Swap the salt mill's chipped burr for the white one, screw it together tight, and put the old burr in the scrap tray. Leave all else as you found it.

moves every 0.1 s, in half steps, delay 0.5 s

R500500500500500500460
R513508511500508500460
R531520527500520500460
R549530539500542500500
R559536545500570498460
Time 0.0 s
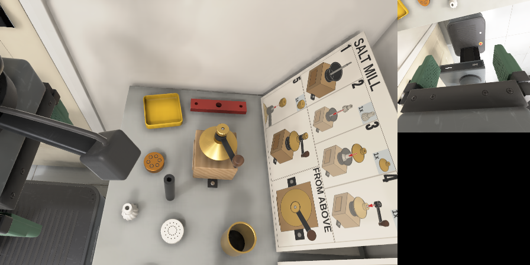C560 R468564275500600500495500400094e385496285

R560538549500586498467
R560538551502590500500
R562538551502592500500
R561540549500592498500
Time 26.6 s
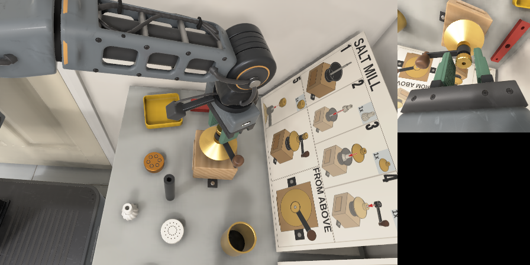C560 R523615319500600500455500589034e442548302

R500496500500484500500
R500492500500468500500
R500492500500452500500
R500492500502438500500
R500492500502418500500
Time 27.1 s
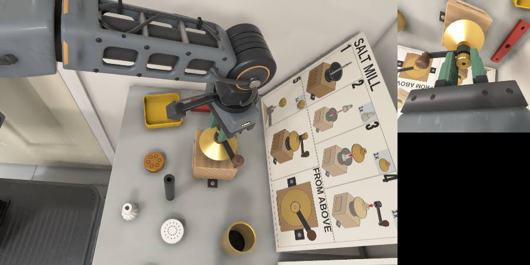C560 R523615319500600500455500589024e442548302

R500492500500402500500
R500492500500394500500
R500492500500392500500
R500492500500394500500
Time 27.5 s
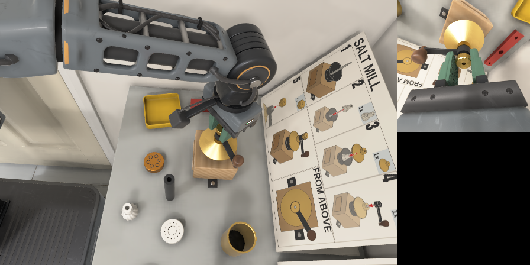C560 R523615319500600500431500572024e442547302

R500492500500392500500
R500492500500392500500
R500492500500392500500
R500492500500390500500
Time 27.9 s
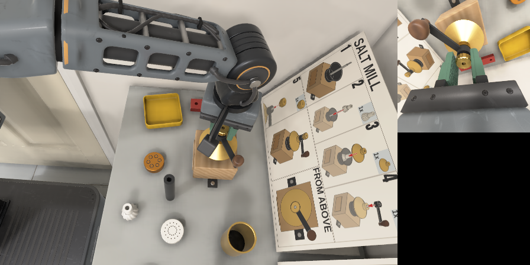C560 R523615319500600500400500507024e442547302

R500492500500392500500
R500492500500392500500
R500492500500392500500
R500492500500392500500
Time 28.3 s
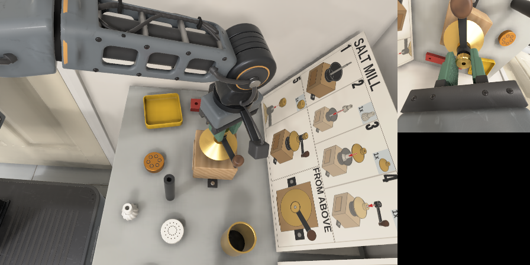C560 R523615319500600500427500432024e442547302

R500492498500394500500
R500492498500394500500
R500492498500392500500
R500492500500392500500
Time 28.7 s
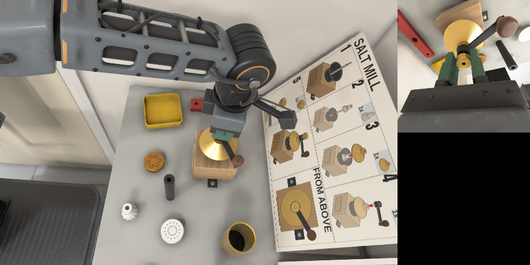C560 R523615319500600500502500400024e442547302

R500492500498392500500
R500494500500392500500
R500494500500390500500
R500494498500392500500
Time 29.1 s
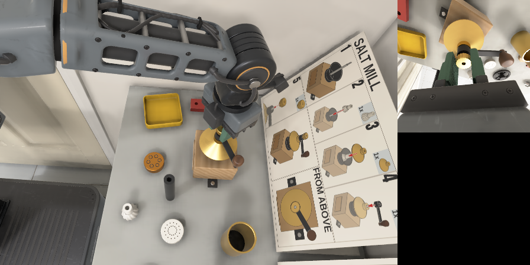C560 R523615319500600500574500433024e442547302

R500494498500394500500
R500494498500410500500
R500494500500432500500
R500494500500462500500
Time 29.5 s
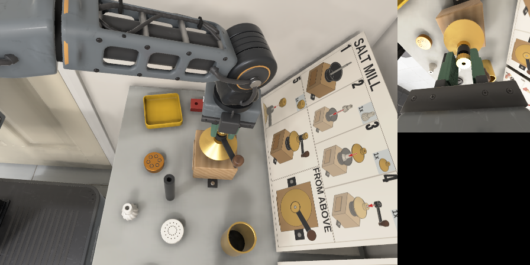C560 R523615319500600500600500509024e442548302

hold
R500494500500498500500
hold
hold
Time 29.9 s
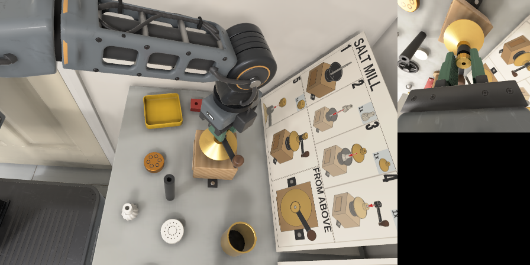C560 R523615319500600500569500573024e442547302

R500494498500502500511
hold
hold
hold
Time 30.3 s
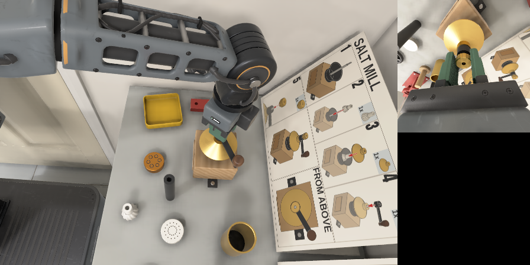C560 R523615319500600500560500580024e442547302

R498504500500502500500
R498506500500516500500
R498506500500532500500
R500506500500548500500
R500502500500562500500
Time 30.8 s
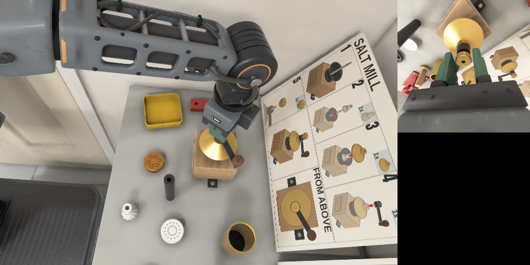C560 R523613318500600500560500580035e442547302

R500500500500582500500
R500500500500598500500
R500500500500606500500
R500500500500608500500
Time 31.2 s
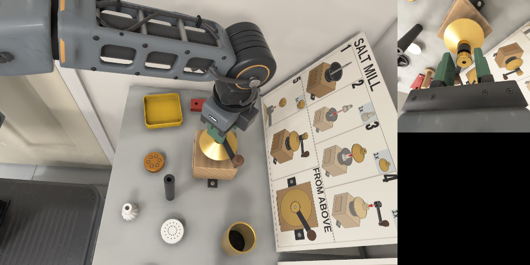C560 R523615319500600500573500568035e442547302

R500500500500608500500
R500500500502606500500
R500498500502608500500
R500498498500610500500
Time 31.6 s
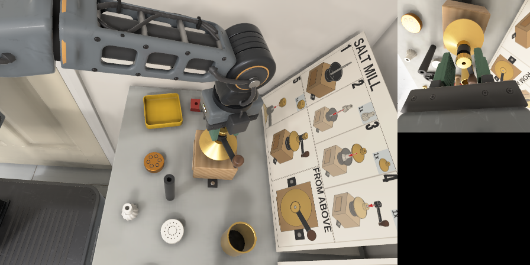C560 R523615319500600500600500509035e442547302

R500500500500608500500
R500500500500608500500
R500500500500608500500
R500500500500608500500
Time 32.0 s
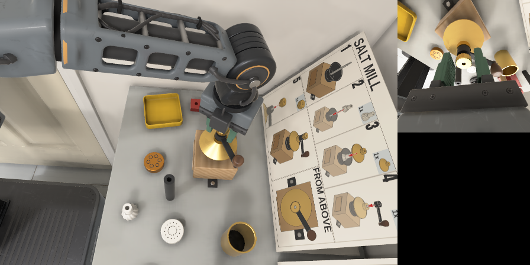C560 R523615319500600500575500433035e442547302

R500500500502608500500
R500500500502608500500
R500500498500608500500
R500500500500608500500
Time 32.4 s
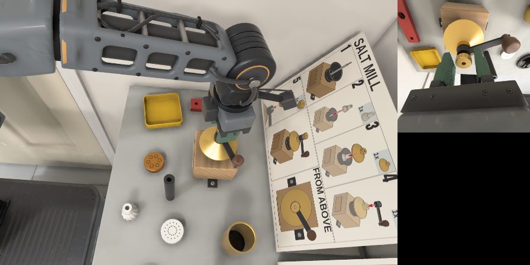C560 R523615319500600500502500400035e442547302

R500500500500606500500
R500500500500608500500
R500500500500610500500
R500498500500608500500
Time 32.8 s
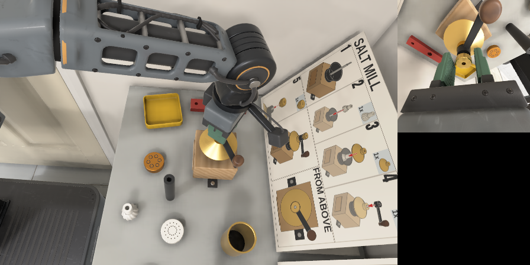C560 R523615319500600500427500431035e442547302

R500498500500608500500
R500500500500606498500
R500500500500590498500
R500500500500568500500
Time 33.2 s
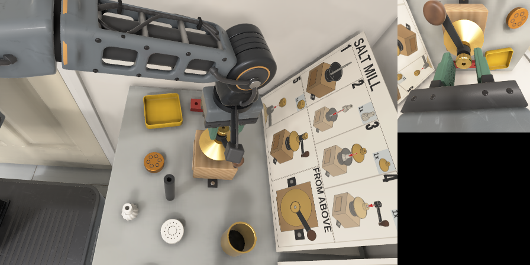C560 R523615319500600500400500506035e442548302

R500500500500538500500
hold
hold
R500500500500500500465
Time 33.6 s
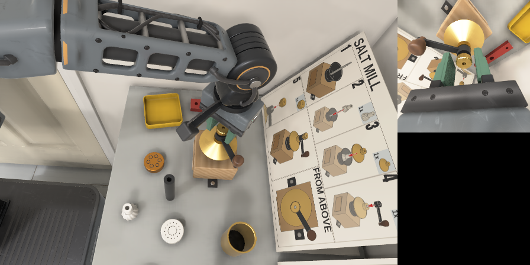C560 R523615319500600500435500576035e442547302

hold
hold
hold
hold
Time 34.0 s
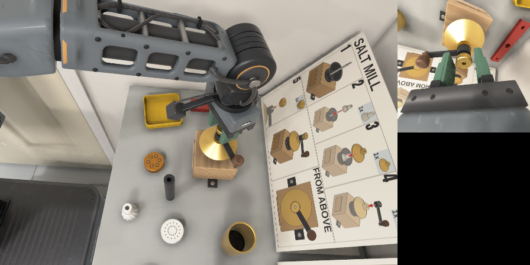C560 R523615319500600500455500589035e442547302

hold
R500500500500496500500
R500496500500484500500
R500494500500468500500
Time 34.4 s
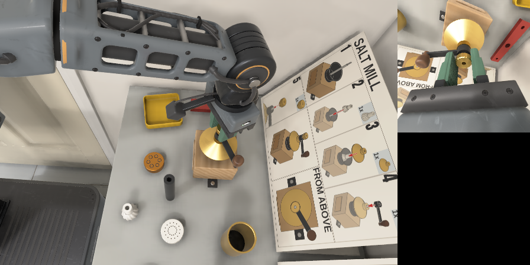C560 R523615319500600500455500589025e442547302

R500492498500452500500
R500492498500438500500
R500492498500418500500
R500492500500402500500
R500492500500396500500
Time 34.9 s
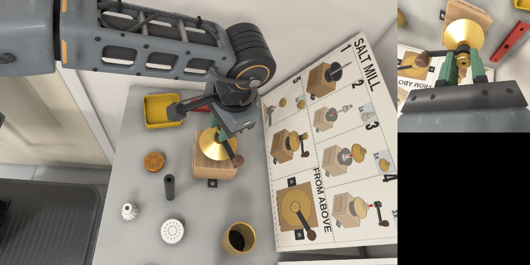C560 R523615319500600500447500585024e442547302

R500492500500394500500
R500492500498392500500
R500492498498392500500
R500492498500392500500
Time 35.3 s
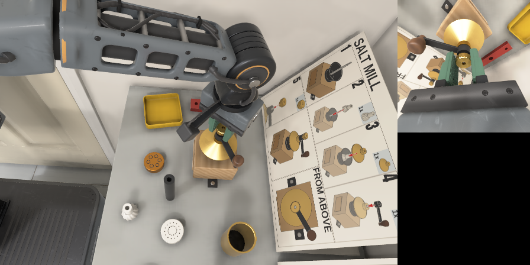C560 R523615319500600500411500545024e442547302

R500494498500392500500
R500494500500392500500
R500494500500392500500
R500494500500392500500
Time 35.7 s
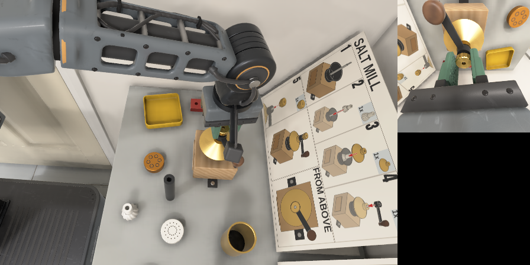C560 R523615319500600500406500466024e442547302

R500494500498392500500
R500494500498392500500
R500494500500390500500
R500494500500392500500
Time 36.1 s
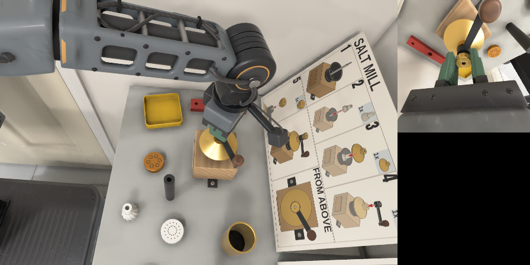C560 R523614319500600500461500408024e442547302

R500494500500392500500
R500494500500392500500
R500494500500392500500
R500494500500392500500
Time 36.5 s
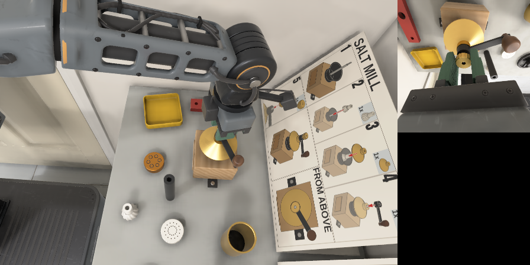C560 R523614319500600500541500409024e442547302

R500494500500392500500
R500494500500392500500
R500494500500396500500
R498500499500410500500
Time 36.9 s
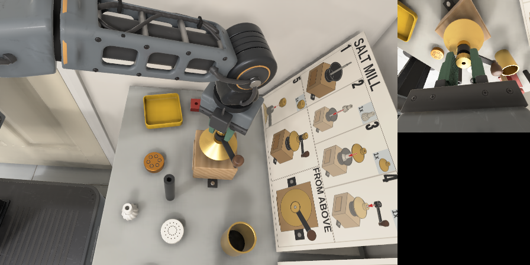C560 R523614319500600500595500468024e442547302

R498504499500432500500
R500502500500462500500
R500500500
R500500500500498500500
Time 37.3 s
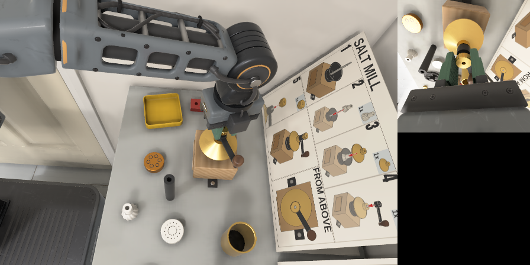C560 R523613319500600500588500548024e442547302

hold
hold
R498484500
R495470497500502500500
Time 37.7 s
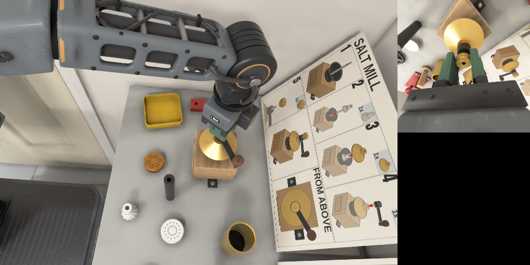C560 R523614319500600500561500580024e442547302

R475472490500508500500
R450482479500518500500
R424494469500538500500
R411506464500554502500
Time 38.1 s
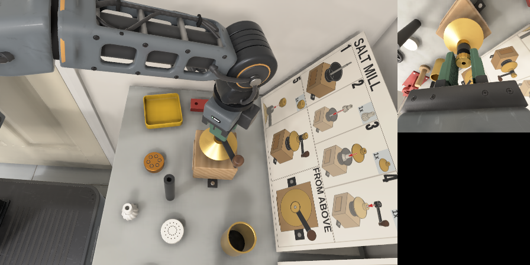C560 R523613319500600500560500580024e441546302

R409518465500560502500
R411528464499562502500
R415538465499562502500
R420550468500562502500
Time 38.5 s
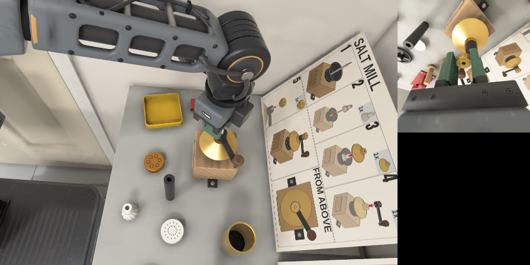C560 R516608316501600500569499573024e434530299

R429562472500560500500
R438572476500560500500
R450580479500562500500
R461588485500562500500
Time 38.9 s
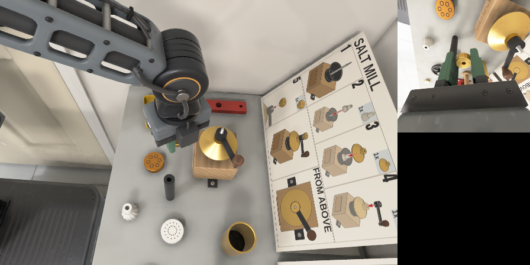C560 R496613308500600500594500535024e424517296

R477592491500550500500
R486592495500538500500
R493576498500520500500
R498556499
